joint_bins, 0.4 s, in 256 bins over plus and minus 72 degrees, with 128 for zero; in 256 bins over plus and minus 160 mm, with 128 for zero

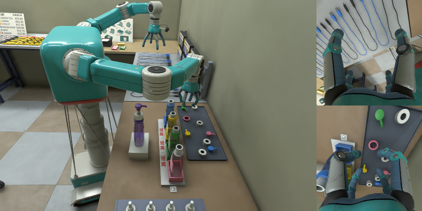R joints 75 65 -69 91 92 -88 93, 507 -322 128, -1 0 -100, 62 -78 -1, 50, tips 0 -32 123, 32 0 124, 0 32 123, -31 0 124. L joints 105 49 -74 91 -70 97 -25, 463 139 293, 0 0 -100, 0 -100 0, 126, tips 0 73 123, 73 0 123, 0 -73 123, -73 0 123. Torso joints 413. Base. Camera 118 -954 602, 28 77 -57, 95 -31 5

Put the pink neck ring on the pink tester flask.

120 119 125 118 120 137 133 101 128 128 128 128 128 128 128 128 128 128 128 128 128 128 128 128 128 128 128 255 128 128 128 128 128 128 128 128 128 128 128 128 128 128 128 128
